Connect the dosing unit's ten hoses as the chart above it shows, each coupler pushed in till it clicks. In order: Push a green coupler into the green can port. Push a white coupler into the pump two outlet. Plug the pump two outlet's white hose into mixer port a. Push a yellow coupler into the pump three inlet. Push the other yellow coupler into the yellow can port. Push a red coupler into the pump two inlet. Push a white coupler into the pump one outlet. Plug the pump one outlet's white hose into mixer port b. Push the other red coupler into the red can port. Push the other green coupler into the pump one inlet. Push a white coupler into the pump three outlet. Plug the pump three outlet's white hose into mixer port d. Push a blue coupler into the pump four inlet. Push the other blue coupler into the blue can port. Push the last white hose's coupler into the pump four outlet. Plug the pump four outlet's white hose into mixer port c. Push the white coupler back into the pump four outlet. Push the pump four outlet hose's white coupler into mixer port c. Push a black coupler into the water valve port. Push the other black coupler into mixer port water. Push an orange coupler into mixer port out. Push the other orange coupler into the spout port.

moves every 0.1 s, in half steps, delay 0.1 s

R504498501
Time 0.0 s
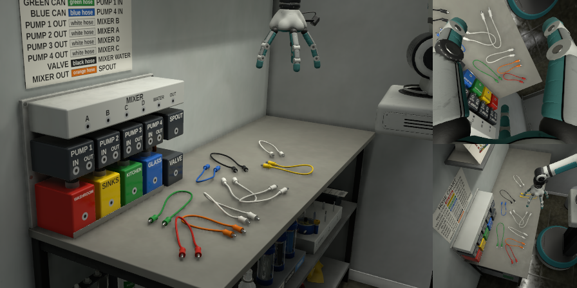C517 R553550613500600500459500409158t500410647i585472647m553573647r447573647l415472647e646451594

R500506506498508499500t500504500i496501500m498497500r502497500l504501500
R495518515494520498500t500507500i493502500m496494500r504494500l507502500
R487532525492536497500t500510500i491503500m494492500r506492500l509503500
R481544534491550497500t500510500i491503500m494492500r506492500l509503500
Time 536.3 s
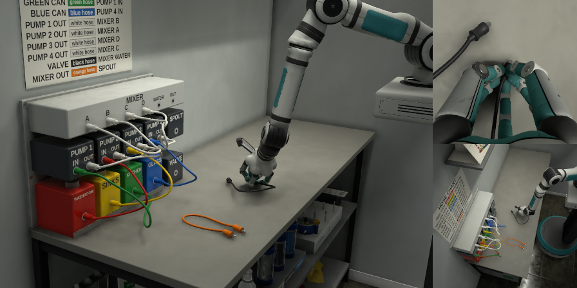C517 R538657655481580557598518507011t500486647i513495645m508510646r493512647l487496646e582510624

hold
hold
hold
Rt500517490i480507487m487483486r513480484l521506486
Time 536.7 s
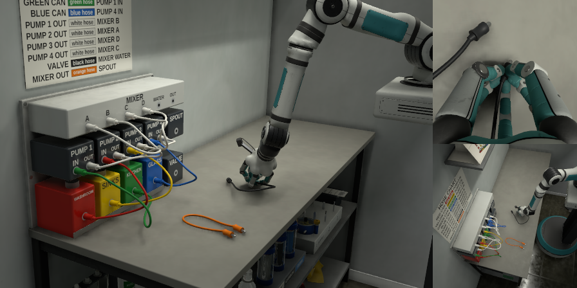C517 R538657656481580557598518507011t500486647i513495645m508510646r493512647l487496646e582510624

Rt500506494i492503493m495493492r505490491l509502493
Rt500492498i507498499m504507499r495505498l493497499
Rt500486500i513496501m508513501r491511500l487496501
Rt500486501i515496503m509514502r491512501l486495502
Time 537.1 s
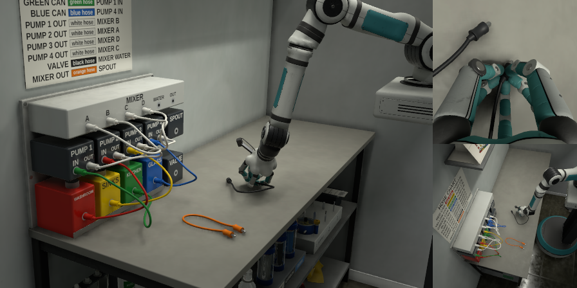C517 R538657655481580557598518507017t500482645i516495644m509512644r491513645l484495644e582510624

Rt500492502i510497503m506509502r494508502
Rt500498500i504499501m502503501l496499501
Rr499500500
Ri499500500
Rr499500500
hold
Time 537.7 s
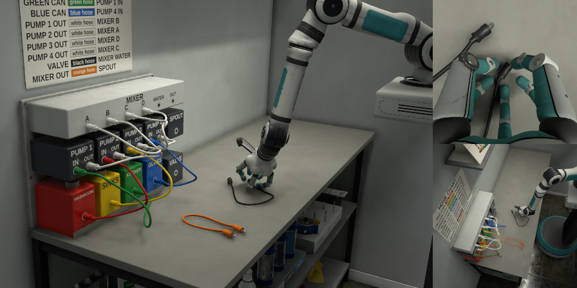C517 R538657655481580557598518507040t500472646i527491647m516523647r484522646l474491646e582510624

Rr500500501
R504498501
R504494501
R503486499
R504474495
R504462495t500502501i497501500m498497500r502497500l503501500
R503448497t500501500i496501499m498497499r503496499l504501499
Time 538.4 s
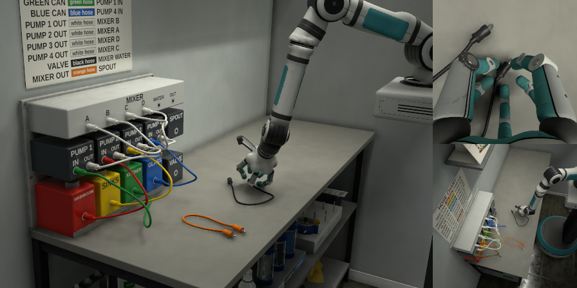C517 R539654655481580557598518507040t500472646i527491647m516523647r484522647l473491647e583508623

R502452501t500510496i486505493m491488493r509487493l515505493
R504474501t500502500i499500500m499499500r501499500l502501500
Rt500505498i494502497m496494497r504494497l506502497
Rt500497502i505498503m504504503r496505503l494498503
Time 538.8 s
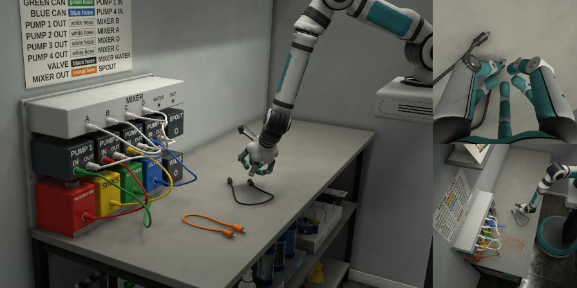C517 R539646654481580557598518507023t500478645i518494643m511515643r489514644l482494643e586500624

hold
R504490495498502499500
R507474486495504496500m501502501l498499501
R494472487490512492500
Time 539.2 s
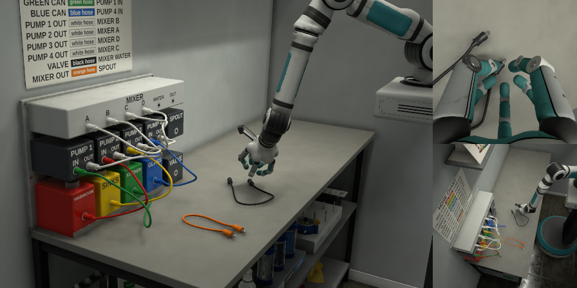C517 R539645654482580557598518507031t500476646i522493646m514519646r486519646l477493646e587500623

R464490506482522491500r500501500
R435512525474528495500
R423524536469530497500
R429524536470526500500
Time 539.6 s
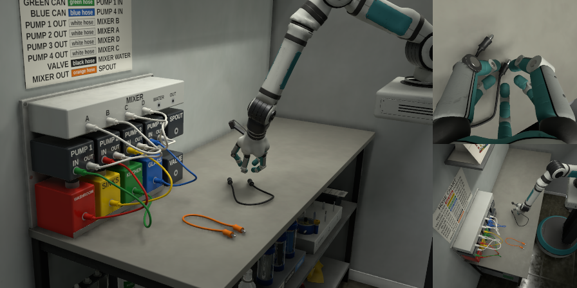C517 R532644654493588548599513490033t500475647i523492646m514519646r486520647l477492646e586500628

R447518528476518502500
R470510517484510503500
R489502507
R499498502
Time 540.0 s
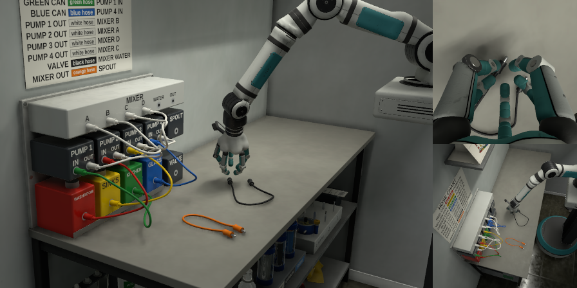C517 R519649660499595532596509474033t500475647i523492646m514519646r486520647l477492646e582508638

hold
hold
R504516501
R504534499
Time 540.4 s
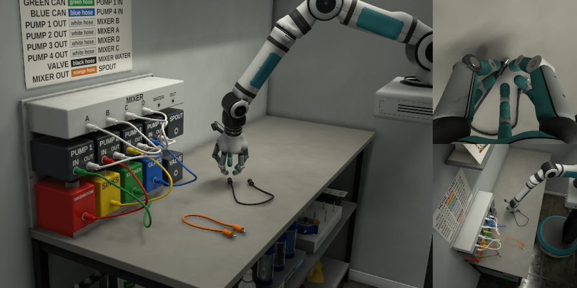C517 R519649660499595531596510474033t500475647i523492646m514519646r486520647l477492646e582508638

R504542499
R503538499
R504534499
R502526501
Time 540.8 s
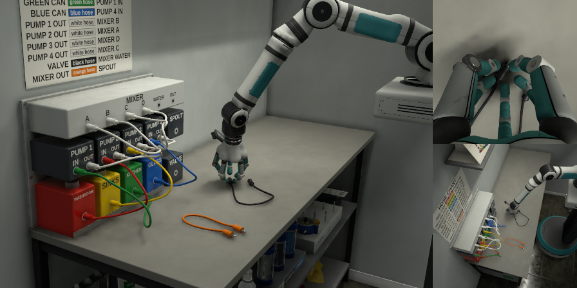C517 R519657660499595531596510474033t500475647i523492646m514519646r486520647l477492646e580515638

R504516501
Rt500504500i499500500m498498500r499499502l500500502
R505514504t500505500i499500500m497496500r499498502l501501502
Ri499500500r499498502
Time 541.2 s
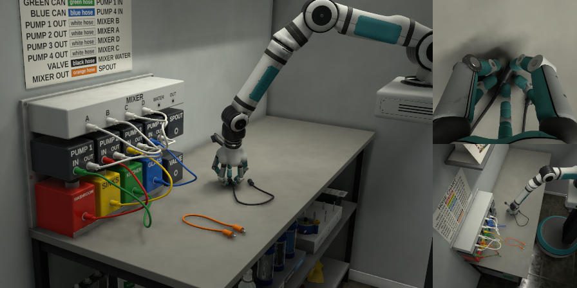C517 R519659660498595531596510474030t500476647i525492647m514519647r489518645l480493645e579517638

Rt500502499i495501499m498498499r498499501l499500501
Rt500507496i486504494m494492494r503493496l506503496
Rt500512493i478507489m490486489r507487491l513506491
Rt500511493i477507487m490486489r509486490l515506490
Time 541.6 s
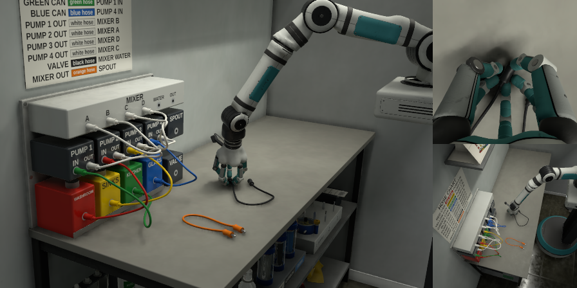C517 R519660660499595532596510474020t500482645i526492647m510514645r491515644l484494644e579518638

Rt500506496i479507489m493490493r507489493l512505493
R506508500506498500500i478507489m493489493r507488493
R505508498517500500500t500507496i477507488m492489492r508487492l513506492
R506506496525500501500i476508487m492488491r509487491l514507491
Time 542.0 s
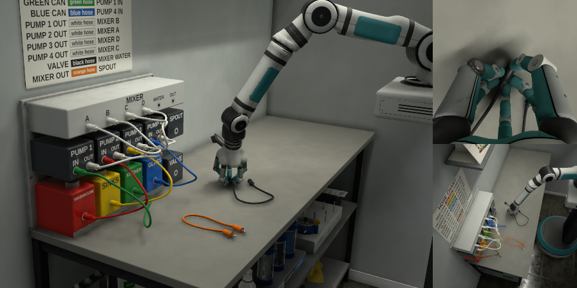C517 R519660660498594534596511475015t500486643i525492646m508512643r491514643l485494643e579518637

R505502493531500503500t500509495i475509486m491488490r509486491l514507491
R504500495525500503500t500510494i474510485m490487490l515508491
R505500498513500500500t500510494i480508489m489486489r508485490l516508490
R504488501t500511493i479509487m488485488r508484489l516509489
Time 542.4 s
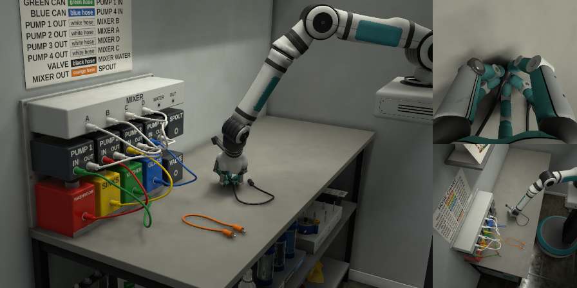C517 R519660659498586552596517477013t500486643i521492645m509511643r493513642l486493642e578522630

R504466501t500512493i478509486m488485487r509483489l517509488
R504452501t500510494i481508488m489487489r508485491l515509490
R504454499t500506496i485507492m492491493r505489494l511507493
R504468501r505488493
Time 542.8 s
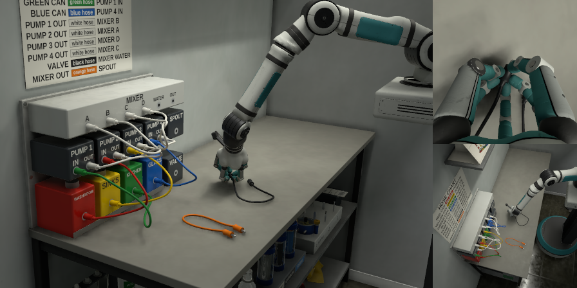C517 R519654659498585553596517477013t500486643i520493645m508511643r492513643l486494642e580517629

R502484501m492490492
Ri486506492
Rl511508493
hold
